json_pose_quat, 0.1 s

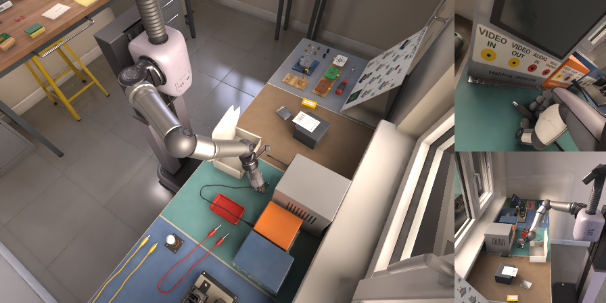R 551 -96 -2, 17 17 -97, 71 -70 0, 11, tips 14 23 91, 14 56 92, 6 37 62, -8 34 55. Base. Camera 705 -504 1003, -32 40 -86, 83 56 -4
{"arm": {"position": [0.551, -0.096, -0.002], "rotation": [0.045, -0.916, -0.382, -0.112], "gripper": 0.011, "thumb": [0.014, 0.023, 0.091], "index": [0.014, 0.056, 0.092], "middle": [0.006, 0.037, 0.062], "ring": [-0.008, 0.034, 0.055]}, "base": [0.000, 0.000, 0.000]}

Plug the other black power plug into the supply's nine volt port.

{"arm": {"position": [0.551, -0.096, -0.003], "gripper": 0.005, "thumb": [0.014, 0.027, 0.091], "index": [0.015, 0.051, 0.092], "middle": [0.006, 0.037, 0.061]}}
